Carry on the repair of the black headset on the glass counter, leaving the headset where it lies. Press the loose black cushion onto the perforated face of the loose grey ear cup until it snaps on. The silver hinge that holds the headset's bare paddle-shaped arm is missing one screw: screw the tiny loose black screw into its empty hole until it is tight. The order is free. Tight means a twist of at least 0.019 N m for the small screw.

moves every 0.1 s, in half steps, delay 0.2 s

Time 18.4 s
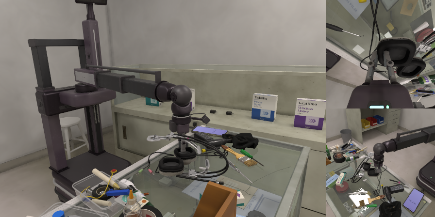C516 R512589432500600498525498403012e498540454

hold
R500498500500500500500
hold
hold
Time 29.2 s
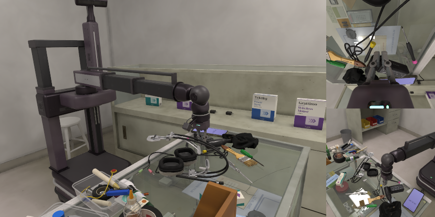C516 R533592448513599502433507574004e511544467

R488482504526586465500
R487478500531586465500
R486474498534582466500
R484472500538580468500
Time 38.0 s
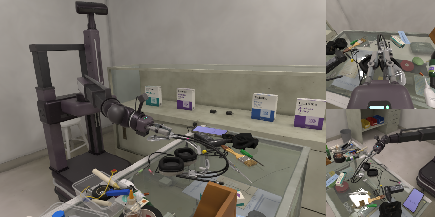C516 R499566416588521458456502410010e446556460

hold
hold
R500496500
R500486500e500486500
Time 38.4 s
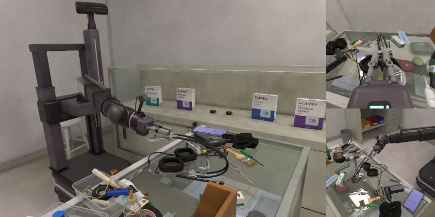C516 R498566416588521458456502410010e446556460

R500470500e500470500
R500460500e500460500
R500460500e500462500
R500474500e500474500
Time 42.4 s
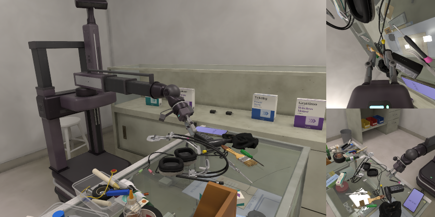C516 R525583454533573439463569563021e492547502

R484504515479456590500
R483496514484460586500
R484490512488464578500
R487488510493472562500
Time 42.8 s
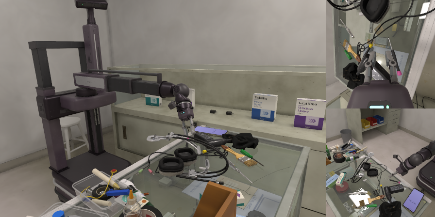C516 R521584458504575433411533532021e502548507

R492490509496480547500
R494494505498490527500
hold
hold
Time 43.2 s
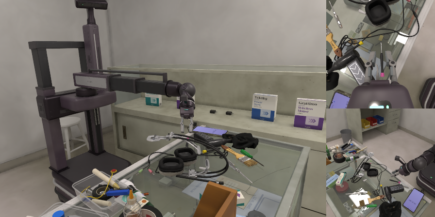C516 R519582459488571430401500516021e507548510

hold
hold
hold
hold
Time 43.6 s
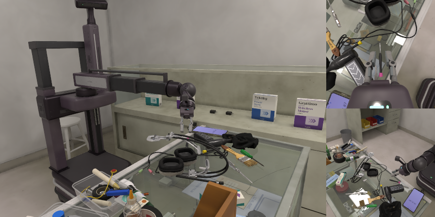C516 R519582459488570430401499516021e507548510

hold
hold
R502500499
R503500498500502500500
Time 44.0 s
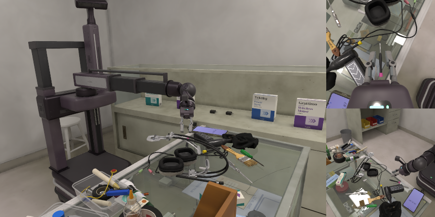C516 R519582459488571430401499516021e507548510

hold
hold
hold
R500504500
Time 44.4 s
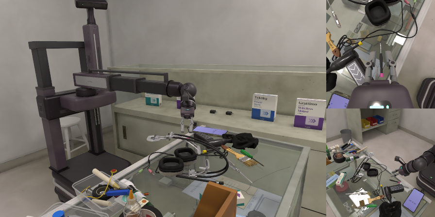C516 R520582459488571430401499517021e507548510

R500516500e500516500
R500534500e502532499
R500548500e500542497
R500554500e500546497
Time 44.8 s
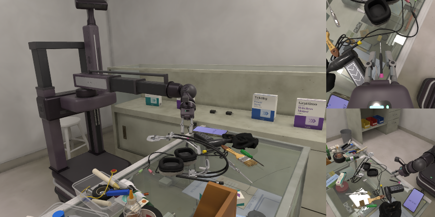C516 R520586459488571430401499517021e507551510

R500550500e500544497
R500542500e501544502
R500526500e501530502
hold
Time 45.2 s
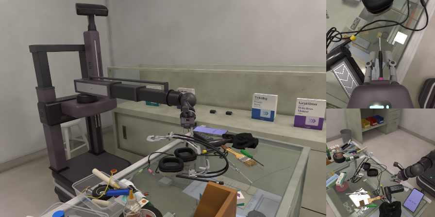C516 R520596459488571430401499517021e507561510

hold
hold
hold
hold
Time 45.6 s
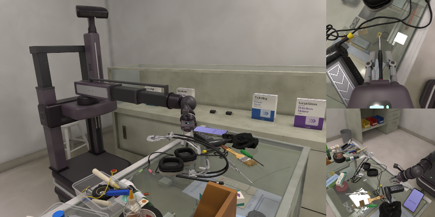C516 R520597459488570430401499517021e507563510

hold
hold
hold
hold
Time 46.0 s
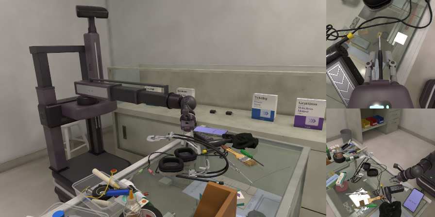C516 R520597459488571430401499517021e507563510

R500500500500500500479
hold
hold
hold
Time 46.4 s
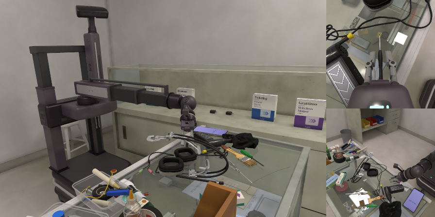C516 R520597459488571430401499517016e507563510

hold
hold
hold
hold
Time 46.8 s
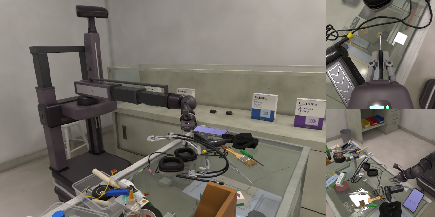C516 R520597459488571430401499517010e507563510

R500496500
R500484500e500484500
R500468500e500468500
R500456500e501458502
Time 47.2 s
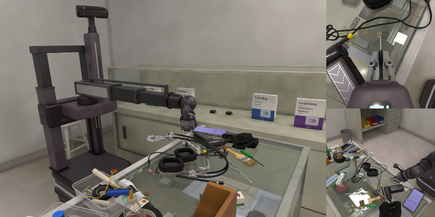C516 R520596459488570430401499517010e507561510

R500456500e500456500
R500466500e500466500
R500484500e500484500
hold
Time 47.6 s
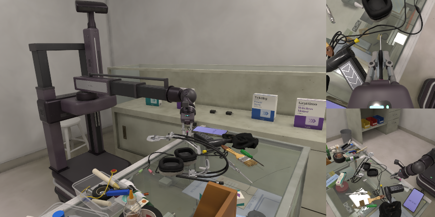C516 R520587459488571430401499517010e507553510

hold
R500500500495520481500
R499498498492540461500
R500498497489554447500
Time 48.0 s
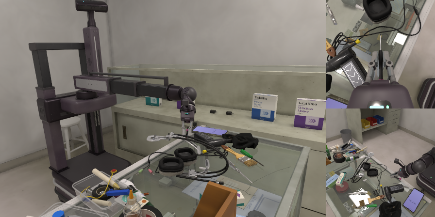C516 R520587459487570430403505523010e507552510

R500498497487562439500
R500498497487566434500
R499498498487566431500
R499498496487566431500
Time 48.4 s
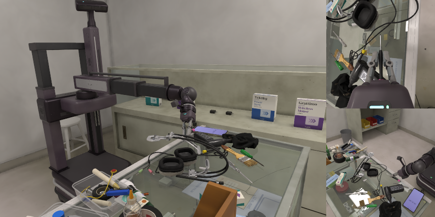C516 R520586458487570429433546558010e508552510

R499498496487566431500
R500498497487566431500
R499496498487566431500
R499496498487566431500
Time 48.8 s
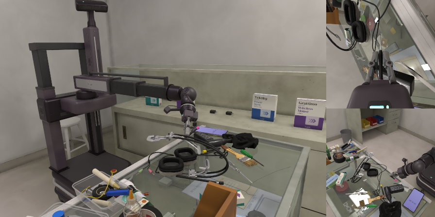C516 R519586458488569429498572570010e507552509

R500498497486566430500
R500498497486566430500
R500498497486566430500
R500496497487566431500
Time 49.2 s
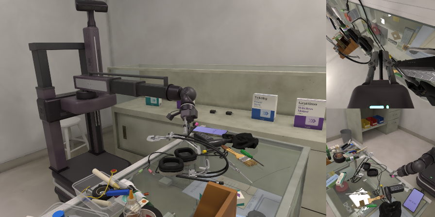C516 R519585457488568428564561547010e507552510

R500496497487564431500
R499498498488560433500
R499498498490550445500
R499498498492538458500
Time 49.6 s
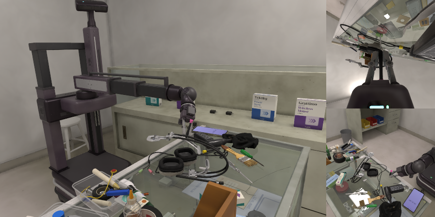C516 R519585457488567427598521502010e507552509

R499502496497522474500
R499508496504508489500
R499508496508502497500
R499506498507500499500
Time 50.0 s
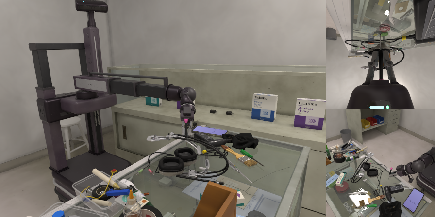C516 R519586456488568428599500484010e507552508

R500504503
R502504506
R503504510
R503504513503500500500
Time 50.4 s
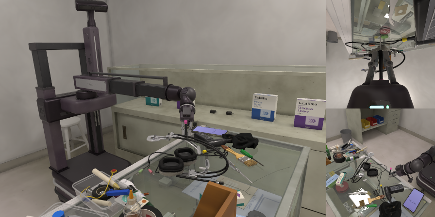C516 R519586456488570429599500483010e507552508

R504506515504500499500
R504506515
R503508513506500501500
R501508512507500499500
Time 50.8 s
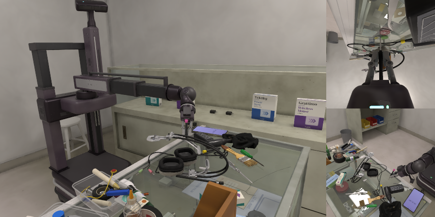C516 R520587459489571430599499483010e507552510

R501508512507500499500
R503508510507500499500
R502508509507500499500
R503508508507500499500
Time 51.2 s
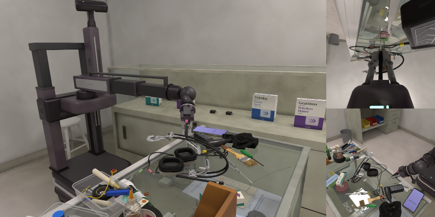C516 R520588462489573433599500483010e507552511

R502508506
R501508504504500499500
hold
hold
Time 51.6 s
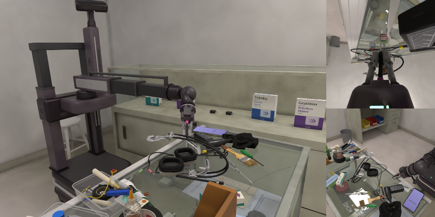C516 R520589464489575435599499483010e507552512

hold
hold
hold
hold
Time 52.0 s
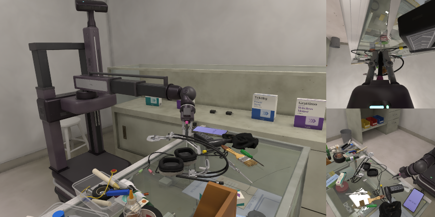C516 R520589464489576436599499483010e507552512

hold
hold
R500498497
R500490497e500486497
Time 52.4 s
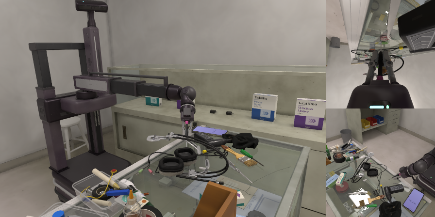C516 R520589464489576436599499483010e507552512

R502476499e502474499
R501462502e501464502
R500452500e500458503
R500444500e499456506
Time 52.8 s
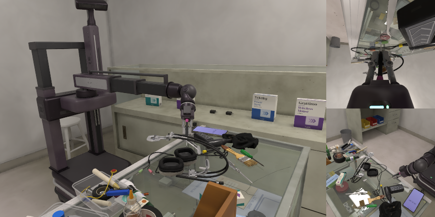C516 R520585463489576436599500483010e507547512

R500442500e499456506
R500444500e501456504
R500448500e500456503
R500446500e500456503
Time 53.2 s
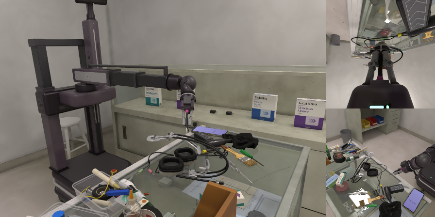C516 R520574463489575434599500483010e507537512

R500448500e501456502
R500448500e500456500
R500446500e501456502
R500448500e500456500
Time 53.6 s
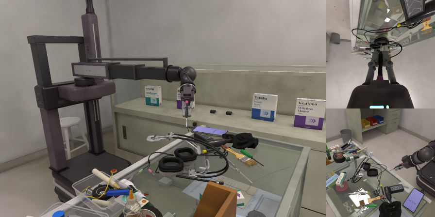C516 R520564463489575435599500483010e507527512

R500450500e500456500
R500448500e500456500
R500448500e501456502
R500448500e500456503
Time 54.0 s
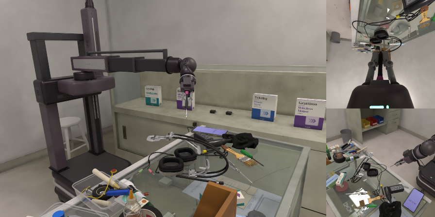C516 R520554463489575435599500483010e507517512

R500450500e500456500
R500460500e499456496
R500472500e499468496
R500488500
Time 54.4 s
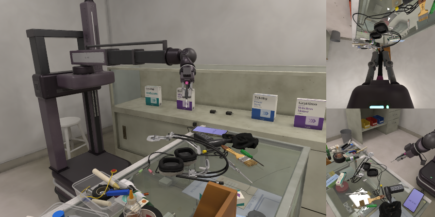C516 R520544464489576436599499483010e507507512

hold
hold
hold
R488504479503504495500
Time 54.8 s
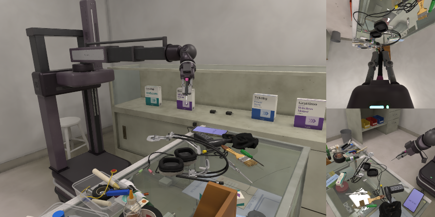C516 R520543464489576436599500483010e507506512

R475510456509510488500
R462514436512514483500
R456516425515516480500
R453516420514518479500
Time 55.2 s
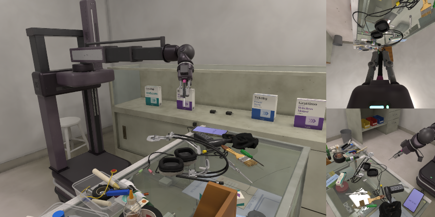C516 R516545455491580440597493477010e502506502

R450514420514518479500
R451514421514518479500
R455512423515518480500
R469514428517518486500
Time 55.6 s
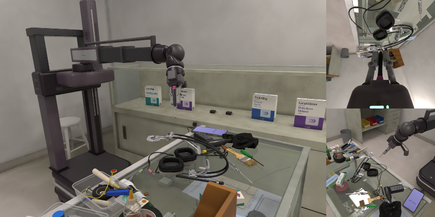C516 R505548438497587450591481462010e491506482

R484514434520514490500
R494512447518510494500
R498508461513508497500
R501502482507504499500
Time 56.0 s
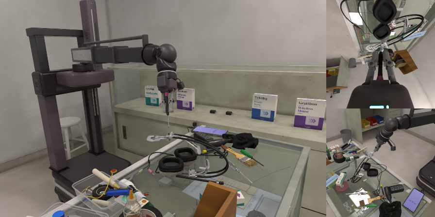C516 R500551424500593463584480450010e486506463

hold
hold
R500500500
hold
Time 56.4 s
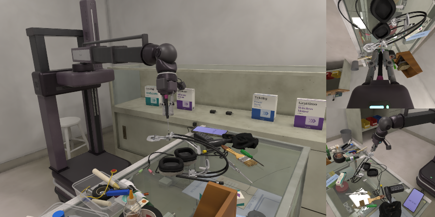C516 R500551421500594466583481448010e487506459

hold
hold
hold
hold
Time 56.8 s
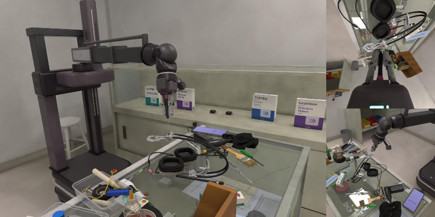C516 R500551421500594466583481448010e487506459

R500502500503462513500
R500504500507426528500
R499504498505412532500
R499502498503410530500
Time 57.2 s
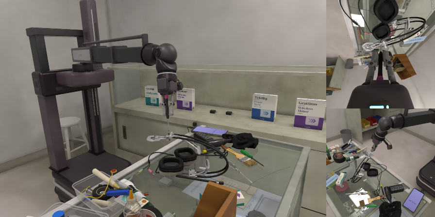C516 R500552421500595468596491472010e487506458

R497500500502408532500
R497498500502408532500
R499500498501408530500
R499500498501408530500
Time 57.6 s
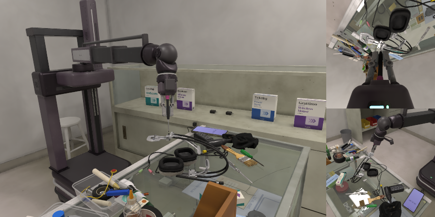C516 R500552421499595469591514539010e487506457

R499500498501408530500
R500500497501408530500
R500500497501408530500
R500500497500408533500
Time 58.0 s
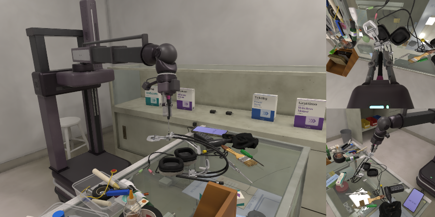C516 R500552421499595469541529587010e487506457

R500498497500408533500
R502500499501408530500
R502500499501408530500
R502500499501408530500
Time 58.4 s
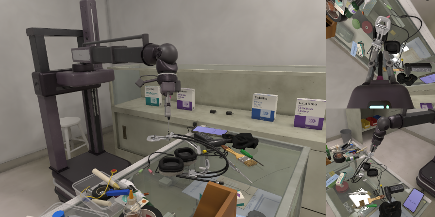C516 R500552420498595468470530590010e487506457

R503500500502410532500
R503500500502408532500
R502500499502408532500
R502500499501408530500
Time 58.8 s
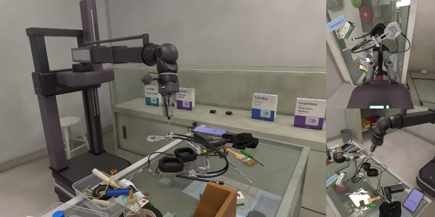C516 R501552420498595468414515549010e488506457

R503500500502408529500
R503500500503408530500
R503500500502416529500
R502502499505448516500
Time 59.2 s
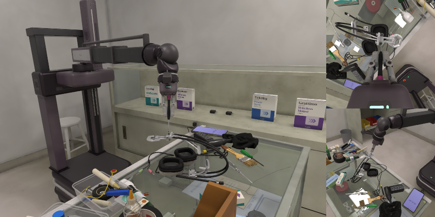C516 R501552420498595468402493482010e488506456

R500504497507482505500
R499504496507498499500
R499502496506508498500
R499500496504540489500
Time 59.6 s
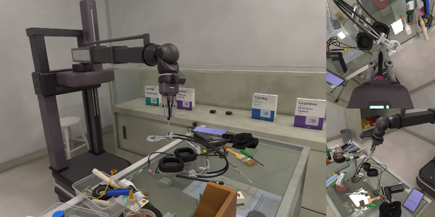C516 R501553419499596472409487460010e488506454

R499500496500576480500
R499500498499592476500
R499502498497594474500
R497502500497594474500
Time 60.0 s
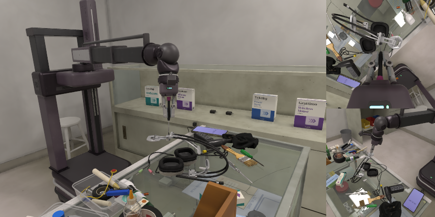C516 R501553419498596474400500505010e489506453

R497502500500596474500
R498502497500596474500
R498502497500596474500
R497502500500596474500
